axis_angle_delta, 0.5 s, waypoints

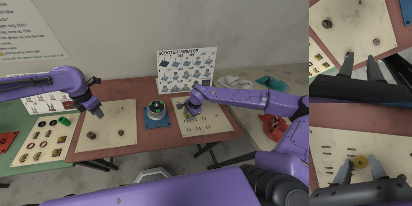R 433 -274 18, 0 0 -100, 96 27 0, 46. L 425 215 176, 0 0 -100, -62 -78 0, 34. Base. Head -9 53. Camera 124 -11 605, 60 -9 -80, -15 -99 0

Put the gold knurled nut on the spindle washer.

right position: 0.0 0.0 -0.2; rotation: 0.29 -0.93 -0.22 0.1; gripper: 0.6
left position: 0.0 0.0 0.0
